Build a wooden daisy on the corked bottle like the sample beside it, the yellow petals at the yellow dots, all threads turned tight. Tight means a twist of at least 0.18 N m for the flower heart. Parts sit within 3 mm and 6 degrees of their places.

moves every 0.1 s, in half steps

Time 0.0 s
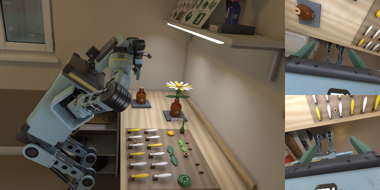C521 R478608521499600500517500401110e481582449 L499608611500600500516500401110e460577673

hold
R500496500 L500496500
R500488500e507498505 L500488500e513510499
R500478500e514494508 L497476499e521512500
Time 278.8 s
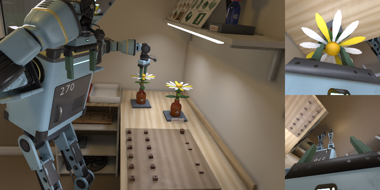C521 R454555429500600500463500407110e418537371 L512621660500600500462500408052e436565643

L500500500503386501500
L500500500503388501500e500502500
L500500500502388499500
L500500500502386499500
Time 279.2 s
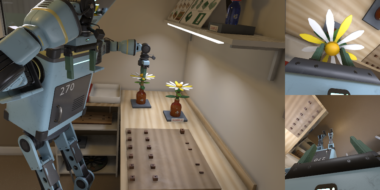C521 R454555429500600500463500407110e418537371 L512621660500600500542500409052e436566643

L500500500500386500500e497502499
L500500500500386500500
L500500500502388499500
L500500500503386501500e497502499
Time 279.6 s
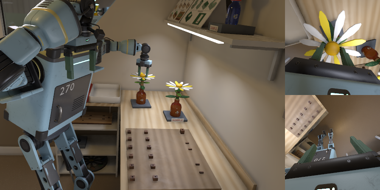C521 R454555429500600500463500407110e418537371 L512621660500600500596500471052e436565643

L500500500502386499500
L500500500502386499500
L500500500503388501500e497502499
L500500500502388499500
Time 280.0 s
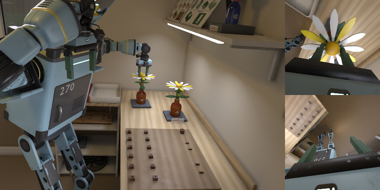C521 R454555429500600500463500407110e418537371 L512621660500600500586500551052e436566643

L500500500502386499500
L500500500500388500500e497502499
L502500499500406500500
L500500500502430499500
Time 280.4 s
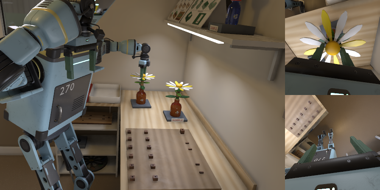C521 R454555429500600500463500407110e418537371 L512621660500600500529500596052e436566643

L500500500503462501500
L500500500500486500484
L500500500
hold
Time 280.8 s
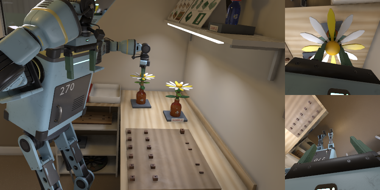C521 R454555429500600500463500407110e418537371 L512621660500600500518500598044e436566643

hold
L500500500501506502500
L500500500500526500500
L500500500500552500500e500504500
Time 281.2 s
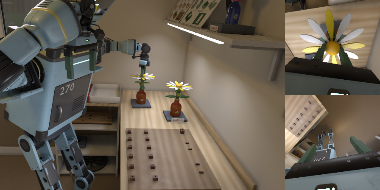C521 R454555429500600500463500407110e418537371 L512621660500600500526500597044e436565643

L500500500498580501500
L500500500498602501500
L500500500498612501500e502502499
L500500500497614499500
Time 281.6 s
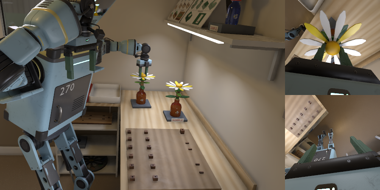C521 R454555429500600500463500407110e418537371 L512621660500600500581500559044e436566643

L500500500497614499500
L500500500497612499500e498500501
L500500500498614501500
L500500500498614501500
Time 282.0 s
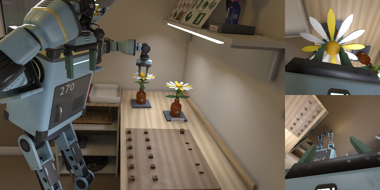C521 R454555429500600500463500407110e418537371 L512621660500600500595500469044e436566643

L500500500498614501500e502502499
L500500500498614501500
L500500500498614501500
L500500500498614501500e503502501
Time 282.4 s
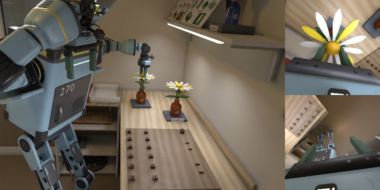C521 R454555429500600500463500407110e418538371 L512621660500600500541500409044e436565643

L500500500498614501500
L500500500498614501500
L500502500498614501500e503500501
L499502498498614501500
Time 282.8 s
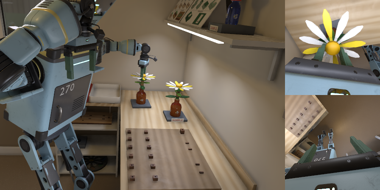C521 R454555429500600500463500407110e418537371 L512621660501600500459500409044e436565643

L499500498498614501500
L500502500497614502500e502502499
L500502500497614502500
L499502498498614501500
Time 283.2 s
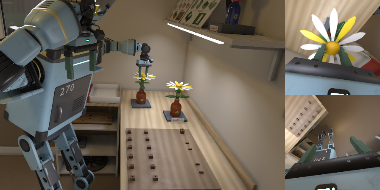C521 R454555429500600500463500407110e418538371 L512621660501600500405501470044e436565643

L499502498498612501500e500502500
L499502498498610501500
L500502500499594503500
L498502501499570503500
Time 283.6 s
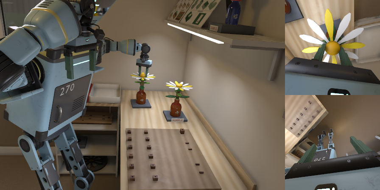C521 R454555429500600500463500407110e418538371 L512621660501600500406501535044e436565643

L498502501499540503500
hold
hold
L500502500501502502500
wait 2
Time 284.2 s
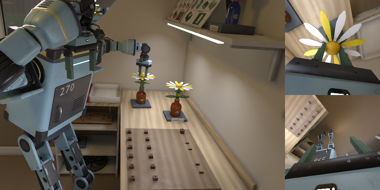C521 R454555429500600500463500407110e418538371 L512621660501600500413501550044e436565643

hold
hold
L500500500501490502500
L500500500501476502500e503506501
L500500500501470502500
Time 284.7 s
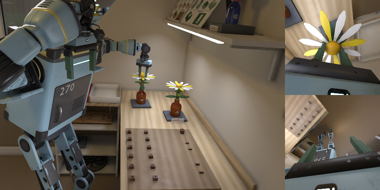C521 R454555429500600500463500407110e418537371 L512621660500600500408500540044e436565643

L500502500500472500500
L500502500500484500500
L500502500500494500500
hold
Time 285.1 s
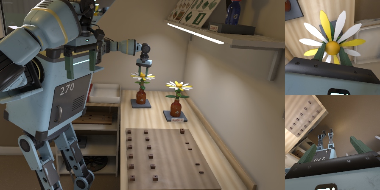C521 R454555429500600500463500407110e418537371 L512621660500600500405500531044e436565643

hold
L500500500500500500512
hold
hold
hold
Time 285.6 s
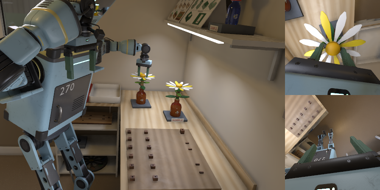C521 R454555429500600500463500407110e418537371 L512621660500600500405500531056e436565643

L500492500
L500480500
L495462496
L486446485
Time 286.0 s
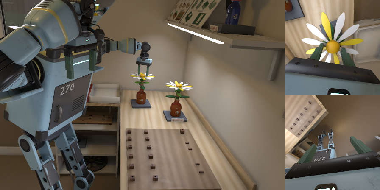C521 R454555429500600500463500407110e418537371 L512617660500600500405500531056e436565643

L475442466
L460456444e457502498
L455470438e451500496
L460480447e458484495
